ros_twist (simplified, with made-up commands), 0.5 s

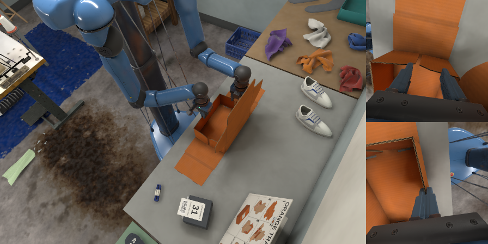R 330 -32 917, 0 1 -100, -100 -4 0, 3. L 441 135 934, -4 0 -100, 100 5 -4, 59. Base. Camera 805 -537 2030, -42 31 -85, 77 62 -15

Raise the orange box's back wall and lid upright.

right_twist: {linear: {x: 0.000, y: 0.000, z: 0.000}, angular: {x: 0.00, y: 0.00, z: 0.00}}
right_gripper: {position: 0.001}
left_twist: {linear: {x: -0.044, y: -0.004, z: -0.009}, angular: {x: 0.00, y: -0.10, z: -0.01}}
left_gripper: {position: 0.094}
cmd_vel: {linear: {x: 0.000, y: 0.000}, angular: {z: 0.000}}
